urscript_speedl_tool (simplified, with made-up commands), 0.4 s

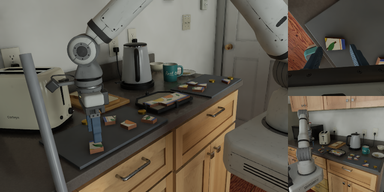R -148 295 589, 0 100 1, -40 -1 92, 63. Base. Camera 351, -1 32 95, 100 4 0

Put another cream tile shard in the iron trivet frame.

speedl(in_tool([0.003, -0.001, 0.009, 0.00, 0.00, 0.00]), a=5)
rq_move(109)
set_base([0.000, 0.000, 0.000])
